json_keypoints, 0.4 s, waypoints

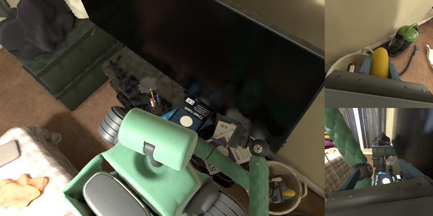R 446 27 848, -15 99 -7, 97 16 20, 110. L 535 -422 427, 58 -59 -56, -72 -69 -1, 37. Camera -67 -279 2219, 27 39 -88, 68 -73 -11
{"right": {"points": [463.9, -91.7, 855.9, 383.3, 16.2, 834.4, 508.8, 37.0, 861.0]}, "left": {"points": [465.9, -351.2, 494.8, 514.8, -441.9, 427.1, 555.9, -402.5, 427.8]}}

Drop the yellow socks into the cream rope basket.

{"right": {"points": [463.8, -91.4, 856.0, 383.2, 16.5, 834.3, 508.7, 37.4, 861.0]}, "left": {"points": [474.7, -365.2, 481.8, 523.2, -454.1, 412.1, 561.4, -417.3, 411.9]}}
